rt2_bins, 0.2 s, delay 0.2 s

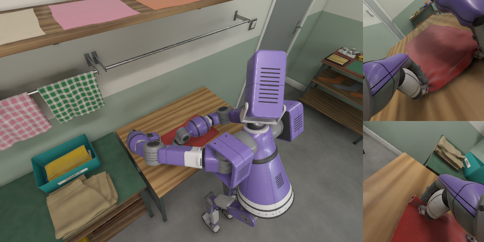R 356 273 14, 0 -1 -100, 1 100 -1, 2, tips 16 43 121, 21 60 125, 4 59 124, -13 57 122. L 522 281 15, 0 -13 -99, 0 99 -13, 3, tips 16 -41 121, 21 -59 124, 4 -61 124, -13 -59 121. Base. Camera -122 562 1052, 52 -40 -75, -59 -81 2

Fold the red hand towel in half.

0 127 127 128 126 129 128 255 128 129 128 128 128 128 128 127 128 128 128 128 128 127 128 126 128 128 255 128 127 127 128 129 127 128 129 128 128 129 128 128 128 128
